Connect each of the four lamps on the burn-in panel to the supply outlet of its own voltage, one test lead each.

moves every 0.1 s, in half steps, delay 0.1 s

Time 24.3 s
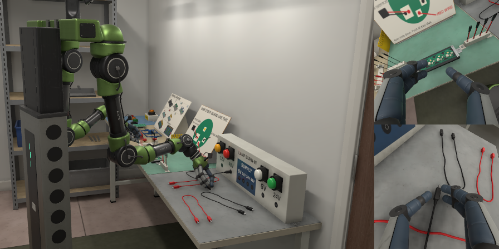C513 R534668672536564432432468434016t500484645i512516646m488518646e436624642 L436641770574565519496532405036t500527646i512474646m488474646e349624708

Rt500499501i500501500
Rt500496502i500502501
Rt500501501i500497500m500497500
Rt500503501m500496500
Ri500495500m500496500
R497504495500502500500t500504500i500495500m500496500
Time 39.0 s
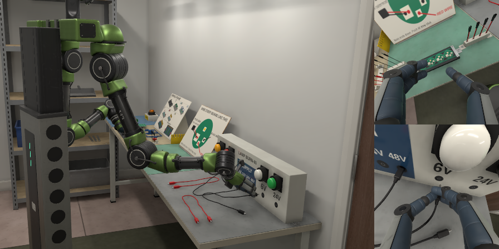C513 R576656623573563525553470421000t500492643i512499643m488513646e462617621 L436641770574565519496532405036t500527646i512474646m488474646e349624708

hold
R501498502500498500500t500505498i500499499
hold
hold
hold
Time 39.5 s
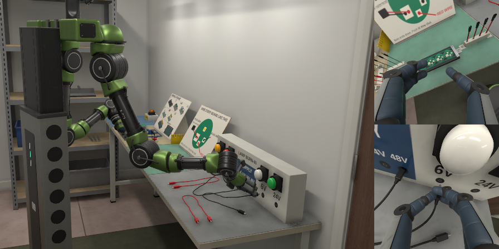C513 R577656623573563527555470422000t500491644i512500643m488513646e463616621 L436641770574565519496532405036t500527646i512474646m488474646e349624708

R504502503499496498500
R509506504501492497500
R513508504501492497500
R514508506501492497500
R514504506
R513500507
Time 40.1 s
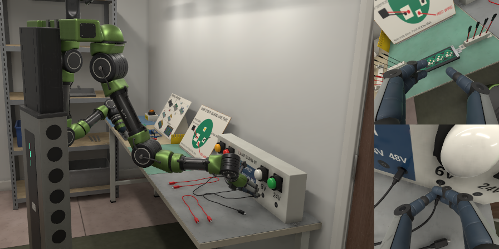C513 R579658624572562530558470424000t500491644i512500643m488513646e467615620 L436641770574565519496532405036t500527646i512474646m488474646e349624708

R510498506500500500500
R509498504
R509498504t500506497m500489496
R509498504t500509496i500496498m500488495
Rt500511496i500495498m500486495
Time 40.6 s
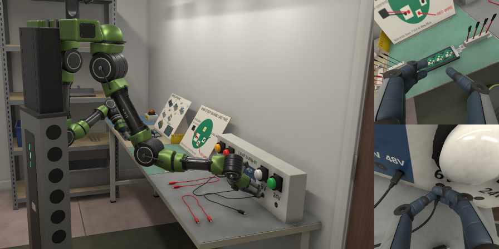C513 R581658625572562531558470424000t500491643i512500643m488512646e469614619 L436641770574565519496532405036t500527646i512474646m488474646e349624708

Rt500513495i500493497m500485494
Rt500515493i500492496m500483493
Rt500517491i500491495m500481491
hold
Rt500516492
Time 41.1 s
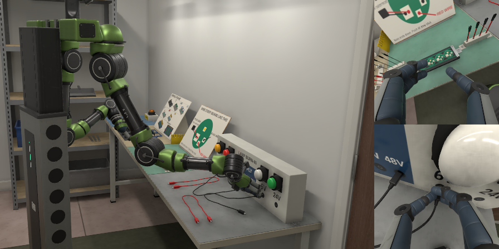C513 R581658625572562531558470424000t500492643i512498643m488512646e469614619 L436641770574565519496532405036t500527646i512474646m488474646e349624708

R506498504
R510496506
R515496508
R518496509
R518498509
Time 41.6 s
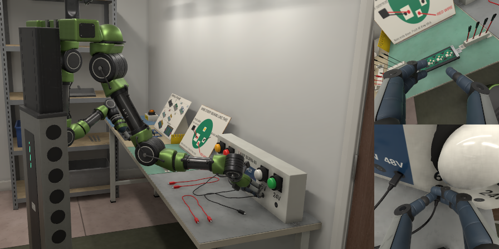C513 R582657625572562530558470424000t500492643i512498643m488512645e470613619 L435640770574564519496532405036t500527646i512474646m488474646e349624708

R515500508
R510500506
hold
hold
hold
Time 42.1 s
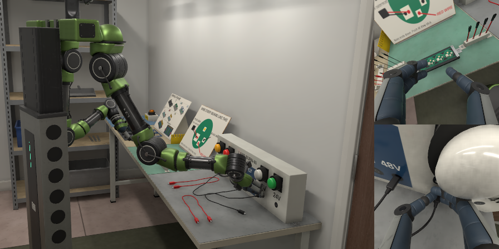C513 R584658626572562530558470424000t500492643i512498643m488512645e471612619 L436641770574565519496532405036t500527646i512474646m488474646e349624708

hold
R501498502t500508497i500496498m500490497
R496498500t500500501i500499500m500499500
R495498498t500498500i500502500m500501500
R493498499t500497500i500503500m500502500
R493498499t500497499i500504499m500503499
R487498497t500501500i500499500m500499500
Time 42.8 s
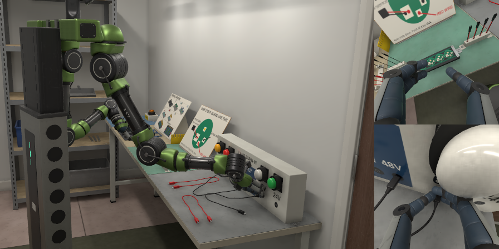C513 R583658626572562531558470425002t500489644i512500643m488515646e470613620 L436641770574565519496532405036t500527646i512474646m488474646e349624708

R482492496t500493501i500512502m500507500
R473488491500502500500t500492502i500516503
R463484485498508501500t500492501i500516502m500507500
R454482481496520502500t500495501i500511502m500503501
R453488479496538505500t500491500i500512501m500506500
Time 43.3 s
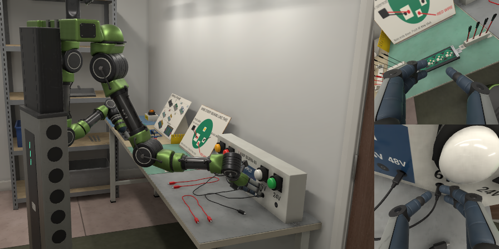C513 R578656623573563527555469422021t500481645i512516645m488522646e464616620 L436641770574565519496532405036t500527646i512474646m488474646e349624708

R457494482494556505500i500509501m500503500
R460500484494566505500t500494500
R461502486494572505500
R461504486493574504500
R461506486493576504500
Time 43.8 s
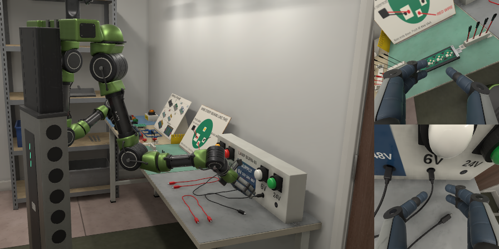C513 R570656619574567491518467407035t500473645i512525646m488525646e448622627 L436641770574565519496532405036t500527646i512474646m488474646e349624708

R462508483494576501500
R464510483496574497500
R467510483499568494500
R469510484500560491500
R474510484501550493500
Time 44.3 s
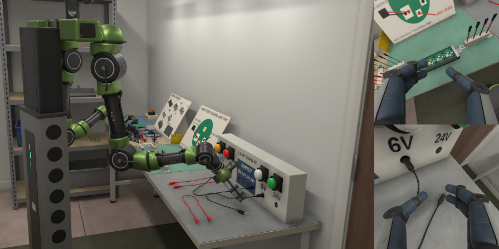C513 R562658614560565453468466412035t500473645i512525646m488525646e438624631 L436641770574565519496532405036t500527646i512474646m488474646e349624708

R479512486501540493500
R486512487502528495500
R493512490501518497500
R495508494
R498504496
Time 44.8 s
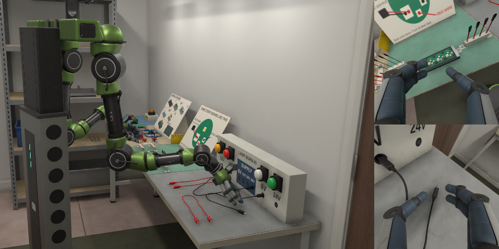C513 R560661612552564444453467418035t500473645i512525646m488525646e436625632 L436641770574565519496532405036t500527646i512474646m488474646e349624708

hold
R497500499
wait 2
R502504499502506499500t500504500i500495500m500496500
R507512496502512499500
R512520494502520499500t500504500m500496500
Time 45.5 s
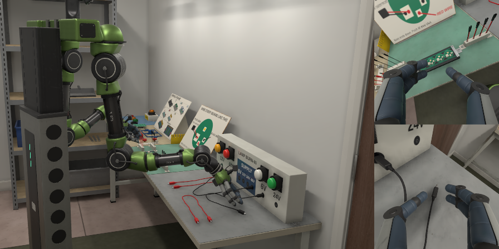C513 R560662612552564443451468419032t500475645i512523646m488524646e437624632 L436641770574565519496532405036t500527646i512474646m488474646e349624708

R514526493499526498500t500504500i500495500m500496500
R514528493500526500500t500504500i500496500m500496500
R512526494500522500500t500504500m500496500
R507520496500514500500m500499500
R501516497t500509497i500493498m500494498
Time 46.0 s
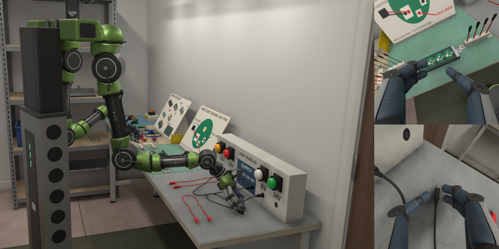C513 R563667610542564436439468428020t500481645i512517646m488518646e443624633 L436641770574565519496532405036t500527646i512474646m488474646e349624708

Rt500502500i500499500m500499500
Rt500506498i500495499m500495499
Rt500509497i500492498m500492498
Rt500500502i500498501m500498501
Rt500497502i500498501m500503501
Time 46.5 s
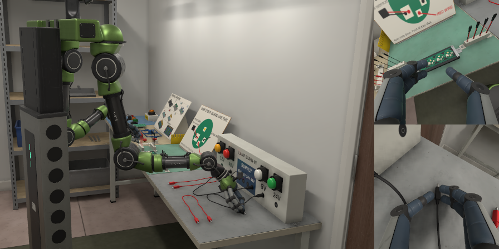C513 R563669610541564435438468429005t500490642i512510645m488514645e443624633 L436641770574565519496532405036t500527646i512474646m488474646e349624708

Rt500493503i500499502
Ri500496501
Ri500495500
Ri500494500
Ri500494499
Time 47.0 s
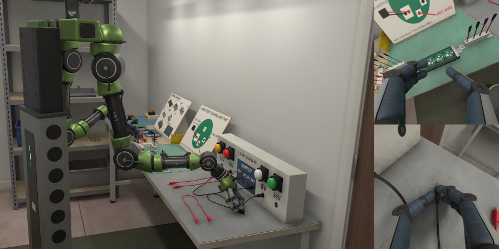C513 R563668610541564435438468429007t500488644i512507647m488516646e443624633 L436641770574565519496532405036t500527646i512474646m488474646e349624708

Ri500495500
Rt500501500i500497499m500498500
Rt500510496i500492496m500491497
Rt500517492i500486492m500484494
Rt500519490i500484491m500484493
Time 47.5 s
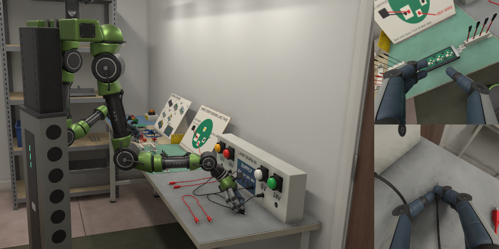C513 R563669610541564435438468429000t500492643i512499645m488514646e443624633 L436641770574565519496532405036t500527646i512474646m488474646e349624708

Ri500487493
hold
Rt500515492
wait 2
R498490501
R498476505502498499500
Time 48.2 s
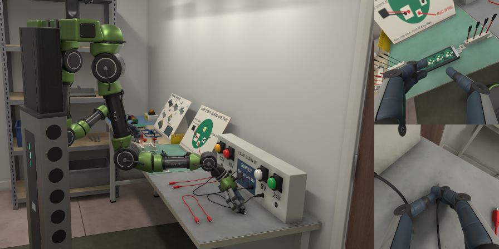C513 R563669610541564435438467429000t500493642i512498644m488514645e443624633 L436641770574565519496532405036t500527646i512474646m488474646e349624708

R497460524502486499500t500513494i500490495m500486495
R492448549503470501500t500507497i500495497m500491497
R483446581504452503500t500503499i500498499m500494498
R477450604506436504500t500504499i500497499
R473458618508424503500t500507497i500495497m500491497
